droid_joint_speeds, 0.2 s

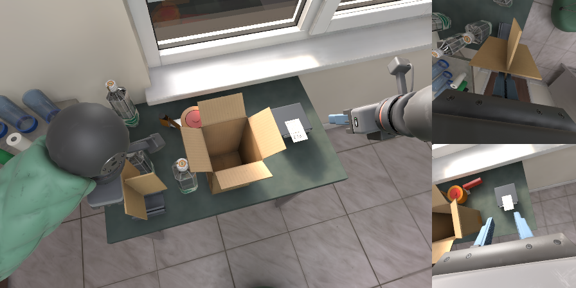R joints 82 55 -80 129 -121 87 -106, 696 -193 330, 50 0 -87, -1 -100 0, 44. L joints 71 58 -63 120 77 -114 -34, 669 331 335, 4 23 -97, -100 1 -4, 2. Torso joints 710. Base. Camera 506 178 805, 38 -13 -91, -27 -96 3

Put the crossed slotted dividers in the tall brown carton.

[0.00, 0.00, 0.00, 0.00, 0.01, 0.00, 0.00, 0.60, 0.57, -0.14, -0.20, -0.06, 0.38, -0.06, 0.20, 1.00, -0.004, 0.000, 0.000, 0.00]
